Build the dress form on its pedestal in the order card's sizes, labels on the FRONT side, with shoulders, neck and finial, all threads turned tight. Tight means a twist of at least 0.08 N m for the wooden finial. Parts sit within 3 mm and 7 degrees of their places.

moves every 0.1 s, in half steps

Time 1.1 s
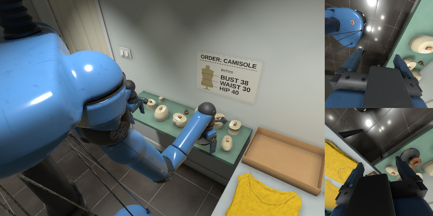C537 R536691418502600503457498590094e482652359 L442691482504600501552497585094e394658422

hold
B501501501
B505505503
B510510506
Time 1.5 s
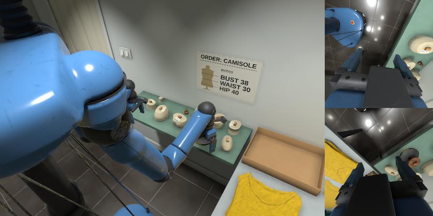C537 R536691420502600504456498590094e482652360 L442691483504600501552497586094e393658423

B515515509
B520520512
B524525514
B527528516
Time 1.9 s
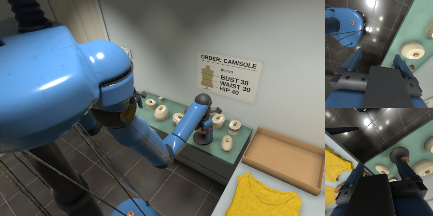C537 R535691438502600503453498588094e483652375 L438691499504600501548497588094e392658434

B529531518
B532533520
B534535521
B535536521
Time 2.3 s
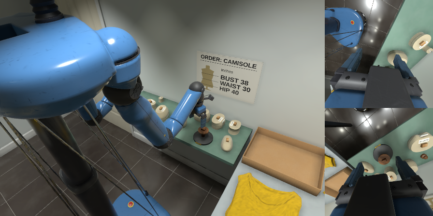C537 R531691466502600504447498585094e484652399 L431691521504600502543497590094e389658453

B535537522
B535536522
B534536521
B532534520
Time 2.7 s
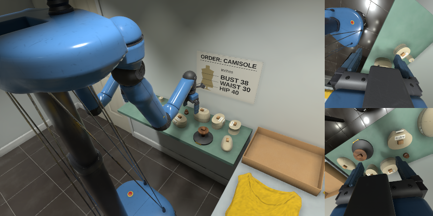C537 R525691497502600503442498581094e482652426 L421692544504600502537497593094e384658474

B530531518
B527527516
B524524514
B520520512
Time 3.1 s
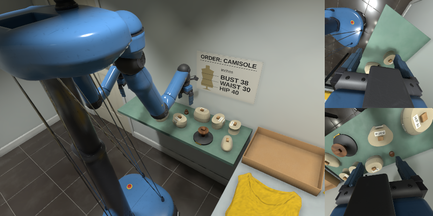C537 R520691519502600503438498579094e480652447 L414692561504600502532497595094e380658490

B515515510
B510511507
B505506503
hold
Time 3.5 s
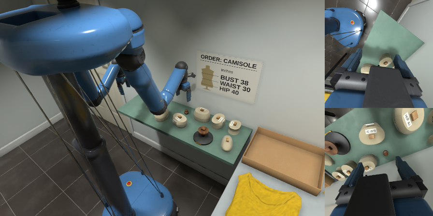C537 R517691526502600503437499577094e478652456 L411692567504600502531497595094e378658496

hold
hold
hold
hold
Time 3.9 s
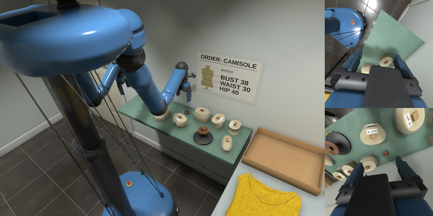C537 R518691525502600504437498578094e478652456 L411691566504600502531497595094e378658496

hold
hold
hold
hold
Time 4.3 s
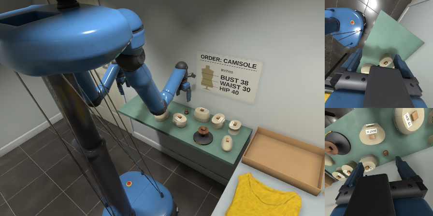C537 R517691526502600504437498577094e478652456 L411691566504600502531497595094e378658496

hold
R516512501499510498460
R532524501497522495460
R538528500498534492460
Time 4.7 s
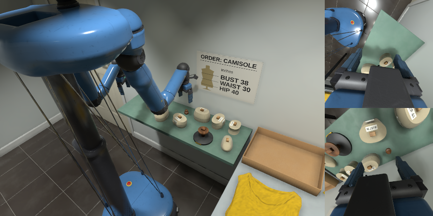C537 R522694526504600502446501584094e479652457 L411691566504600502531497595094e378658496

R540528499497544490500
R539526498498550488460
R539524498499552485460
R538526499500550487500
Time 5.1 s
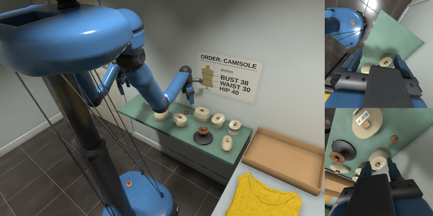C537 R531701526514599497482505598041e481650459 L411691566504600502531497595094e378658496

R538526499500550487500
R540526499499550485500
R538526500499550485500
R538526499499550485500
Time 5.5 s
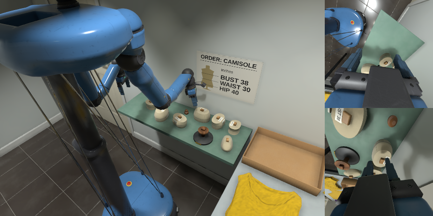C537 R539707526522597490521506598037e484648463 L411691566504600502531497595094e378658496

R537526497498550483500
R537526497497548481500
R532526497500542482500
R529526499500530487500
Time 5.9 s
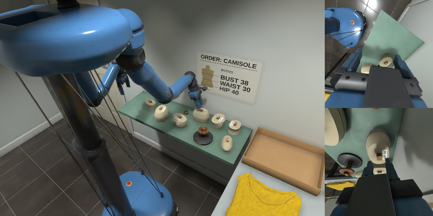C537 R547713525529594480553502585037e488644469 L411691566504600502531497595094e378658496

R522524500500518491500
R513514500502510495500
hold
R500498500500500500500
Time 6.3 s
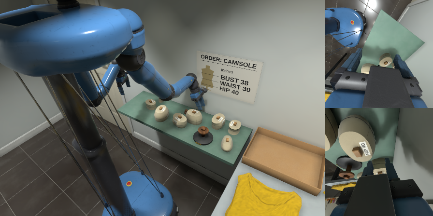C537 R550716525530593478558500581037e491641472 L411691566504600502531497595094e378658496

hold
hold
hold
R476506492
R453512484
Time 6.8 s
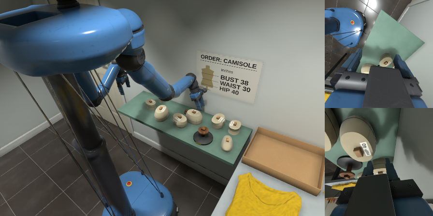C537 R548716525530593478558500581037e489642471 L411691566504600502531497595094e378658496

R445514481500502500500
R450514481
R460516485
R473520487498500501470
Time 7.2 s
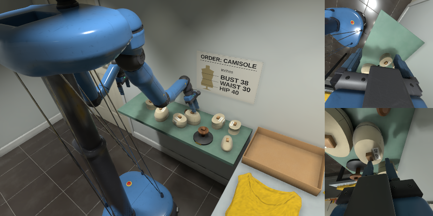C537 R538717521531593478559499581036e483647465 L411691566504600502531497595094e378658496

R484522490
hold
hold
hold
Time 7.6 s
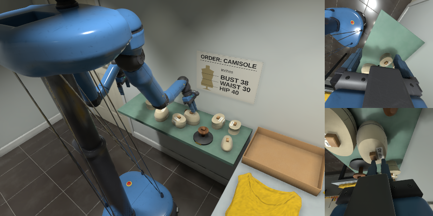C537 R535717519531592476559502581009e482648464 L411691565504600502531497595094e378658496

R505522509
hold
hold
hold
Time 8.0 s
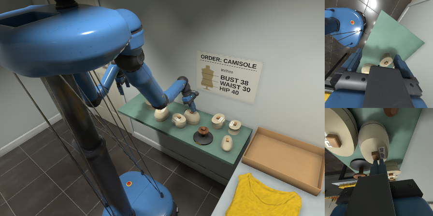C537 R535717519531592476559501581005e482648464 L410691566504600502531497595094e378658496

R505522506504500500500
hold
R504520507503500501540
R502510504500500500540
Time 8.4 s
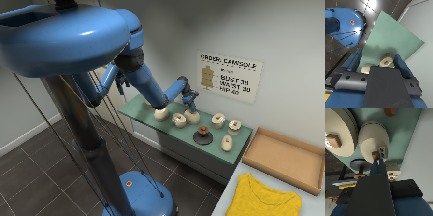C537 R535717519530592477559501581005e482648464 L410691565504600502531497595094e378658496

R500500500500500500540
R496494502500500500540
R494488505502500499540
R493480508
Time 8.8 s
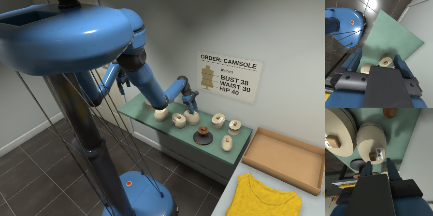C537 R535716520531592477559501581045e481649463 L411692567504600502531497595094e378658496

R491476509503500501500
R494480510
R497488508
hold
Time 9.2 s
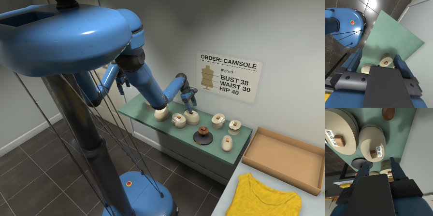C537 R533712522530593478559500581062e480649464 L411691566504600502531497595094e378658496

hold
hold
hold
hold
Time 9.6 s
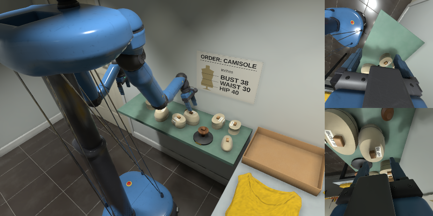C537 R533712522530593478559501581062e480649464 L411691566504600502531497595094e378658496

hold
R498504496510500511475
R496506493518502522500
R495506491525502530500
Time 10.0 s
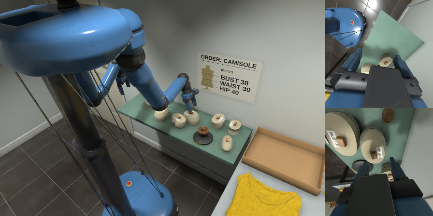C537 R533713521522596484559500581062e481650461 L411691566504600502531497595094e378658496

R494506492530502536500
R492506493532502540500
R492504493532502540500
R493504495531504538500
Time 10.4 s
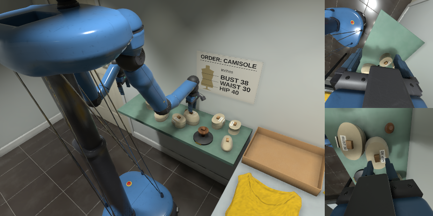C537 R531714520493600506561499580037e485651454 L411691566504600502531497595094e378658496

R494504497527502535500
R495506498522502529500
R497506499515502519500
R497504499507500510500
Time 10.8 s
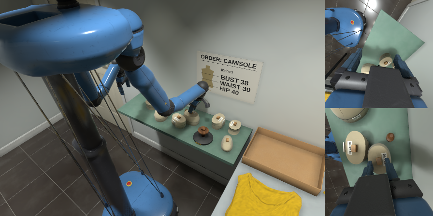C537 R530715519472593522562500578037e489651452 L411691566504600502531497595094e378658496

hold
hold
hold
hold
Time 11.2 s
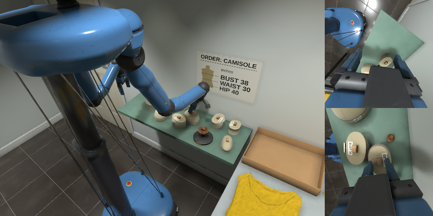C537 R530715519471593523562500578037e489651452 L411691566504600502531497595094e378658496

R496510502
R492520506
R492522506
R494518505
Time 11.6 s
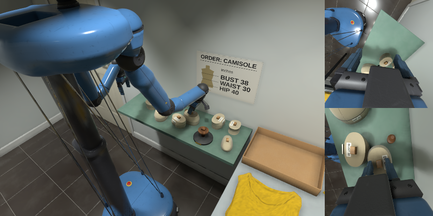C537 R529719520471593523562500579037e489651452 L411691566504600502531497595094e378658496

R496510502500502500500
R498502501
hold
R500500500500500500469
hold
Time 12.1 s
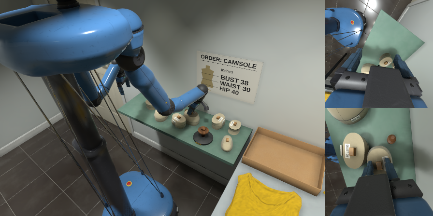C537 R528720521471593523563500578037e489651452 L411691566504600502531497595094e378658496

hold
hold
hold
R499500498
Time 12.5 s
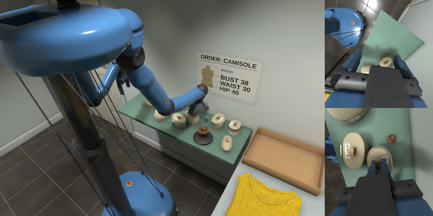C537 R528720521471593523563500578016e489651452 L411691566504600502531497595094e378658496

hold
hold
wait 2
R500472500
R502440499
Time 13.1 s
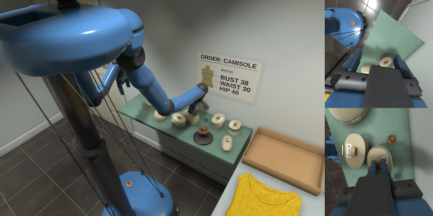C537 R528716521471593523563500578016e488651452 L411691566504600502531497595094e378658496

R504410498
R504396495
R508402494501512502500
R512420494501526502500
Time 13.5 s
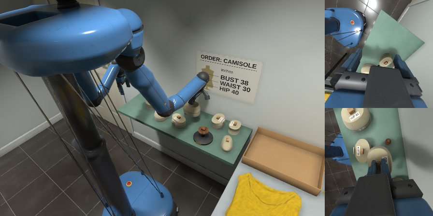C537 R530696519473593526568500574016e488651451 L411691566504600502531497595094e378658496

R513448495500540500500
R511472499500548500500
R510484497500552500500
R510486497500554500500
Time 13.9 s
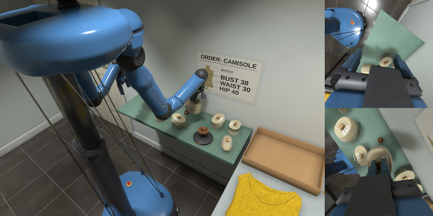C537 R532690519484593533590500544016e485653447 L411691566504600502531497595094e378658496

R510486497500556500500
R512488496500554500500
R512490494500554500500
R514492493500554500500
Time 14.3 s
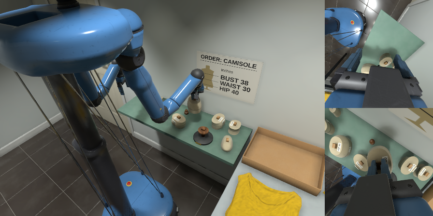C537 R535688518499593537600500503016e480655444 L411691566504600502531497595094e378658496

R516492492500554500500
R517496489500554500500
R516498487500554500500
R514500488500554500500
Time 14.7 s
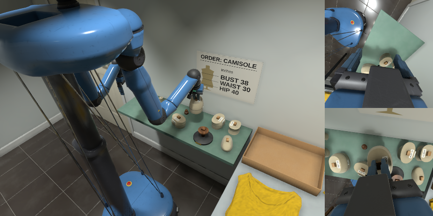C537 R539687516514593534593500462016e477656442 L411691566504600502531497595094e378658496

R514502488500554500500
R514504488500554500500
R514506488500554500500
R512506489500554500500
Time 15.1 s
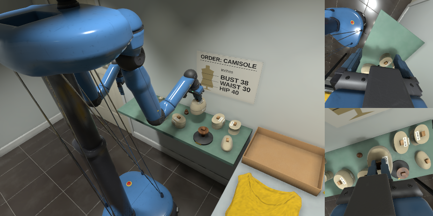C537 R542688513527593525569500428016e475656441 L411691566504600502531497595094e378658496

R512506489500554500500
R512508489500554500500
R510508488500554500500
R507508487500554500500
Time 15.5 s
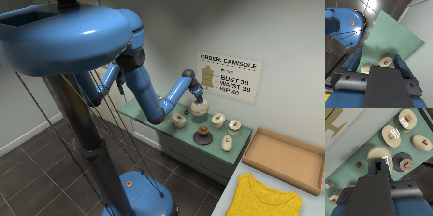C537 R545690511535593512534500406016e475656443 L411691566504600502531497595094e378658496

R509508486500554500500
R509508486500554500500
R508508489500550500500
R506508490500544500500
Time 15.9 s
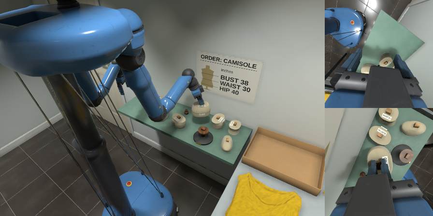C537 R547693508537593498495499400016e477655447 L411691566504600502531497595094e378658496

R504506491502536499500
R505506493500530500500
R505506493500522500500
R503504494500516500500
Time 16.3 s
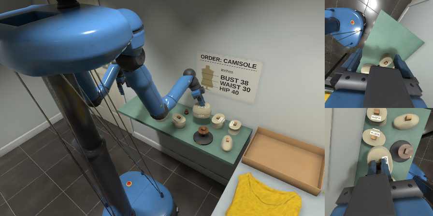C537 R548695506536593491475500403016e479654449 L411691566504600502531497595094e378658496

R503504494500512500500
R504504495500508500500
R503502496500504500500
hold
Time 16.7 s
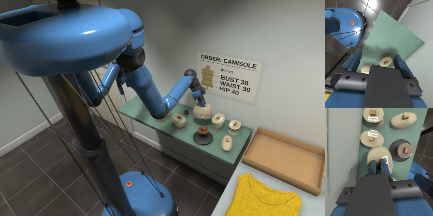C537 R549695506535593488469500405016e480654450 L411691566504600502531497595094e378658496

hold
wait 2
R496498475500506500500
R492496446500514500500
R488496421500526500500
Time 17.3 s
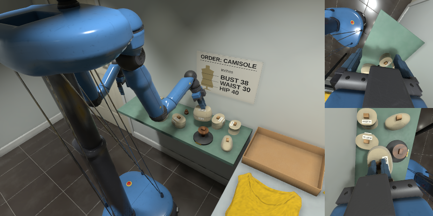C537 R548695498534593486462500407016e478655447 L411692566504600502531497595094e378658496

R485496406500534500500
R487496410500534500500 L499498498
R488498425499528498500
R491502444497520499500
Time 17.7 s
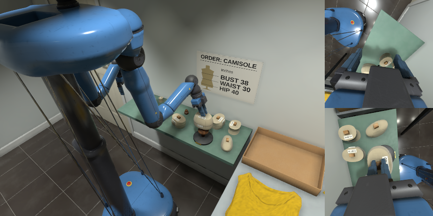C537 R545695480530593479442500419016e473657438 L411691566504600502531497595094e378658496

R495504460498514501500
R497510477500508500500
R498516488
R499520494
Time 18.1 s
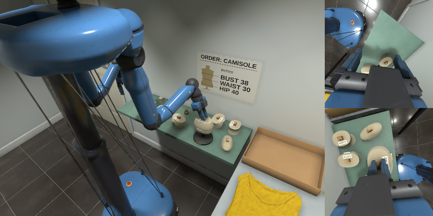C537 R545698475529593477438500422016e470658435 L411691566504600502531497595094e378658496

R499520498
R498518501
R498514501
hold
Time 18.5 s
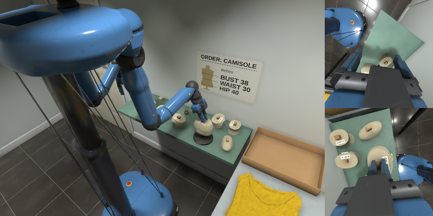C537 R545701475529593477438500422016e470658434 L411691566504600502531497595094e378658496

R500504500
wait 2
R500504500501500502510
R500502500
hold
R500500500
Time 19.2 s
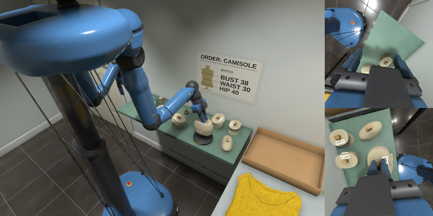C537 R545702475529593477438500422021e470658434 L411691566504600502531497595094e378658496

R500500500500500500500
hold
hold
hold
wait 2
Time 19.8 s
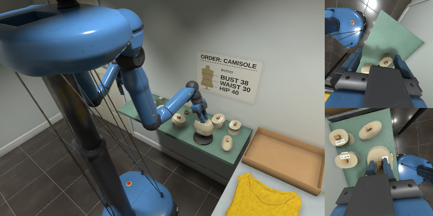C537 R545702475529593477438500422026e470658434 L411691566504600502531497595094e378658496

R503476492502500499537 L481512515504502503460
R508450480504502500500 L458526531507504505460
R516436465518510495500 L435538545514508513460
R522432452531520491500 L422546554519510519500
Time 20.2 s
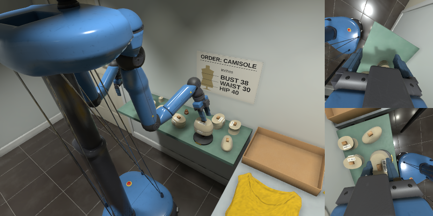C537 R548691469530594485434509425048e469658433 L400698574497600509535492593084e377658495

R527428443537526490500 L413552559517512525460
R529424440537530490500 L410552560513512529460
R529424438534530491500 L413548559507512535500
R529428442529528494500 L418546554503510537500
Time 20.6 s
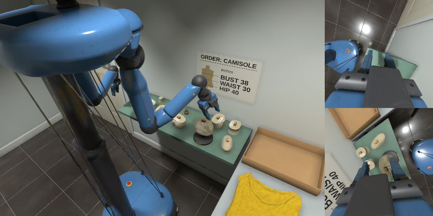C537 R554674456535594504421532447063e468658429 L381709586476596517545495589037e377658498

R523442454521520496500 L435536545501506529500
R516460467512510498500 L456524532501504515500
R509480482504504500500 L476512515501502506500
R503494492
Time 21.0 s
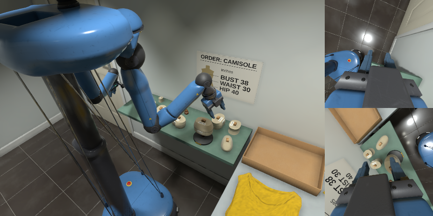C537 R557667450536593509418537456063e472658429 L372714592467593517547500588037e378658503

hold
hold
hold
B500494494
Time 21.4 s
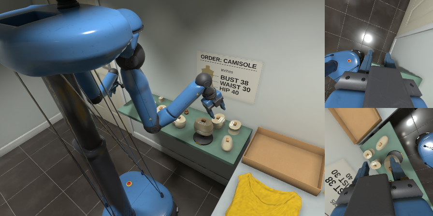C537 R557667450536593509418536456063e472658429 L373714592467593518547500588037e378658503

B500485483
B499474472
B498464462
B497456454
